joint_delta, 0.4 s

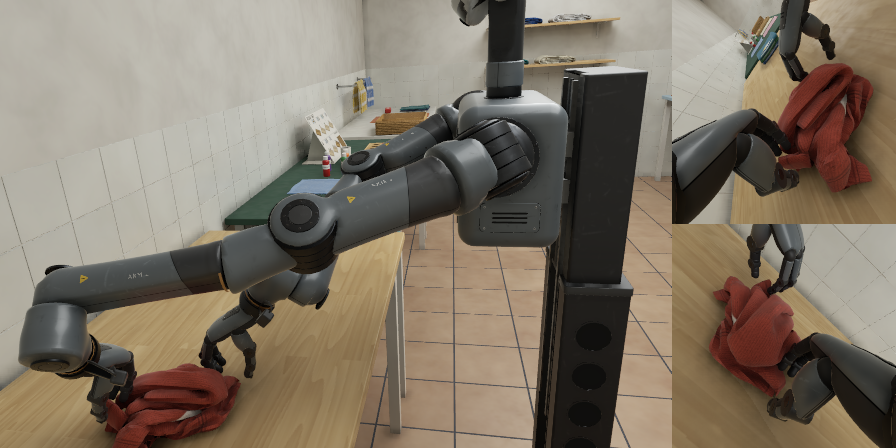R joints 77 -8 -94 59 40 -66 94, 539 258 35, 0 0 -100, 99 12 0, 44, tips 17 16 123, 26 77 125, 6 77 124, -15 78 121. L joints 61 42 -27 20 94 -82 -111, 677 415 73, 25 0 -97, -9 100 -2, 32, tips 17 -23 124, 26 -71 125, 6 -71 124, -15 -71 121. Torso joints 666. Base. Camera 131 971 586, 24 -91 -33, -97 -23 -7

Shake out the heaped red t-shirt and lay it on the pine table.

R509488458478523532521499t500500500i500500500m500500500r500501500 L478495539523465502508501t500500500i500500500m500500500r500500500 T501 B500500500
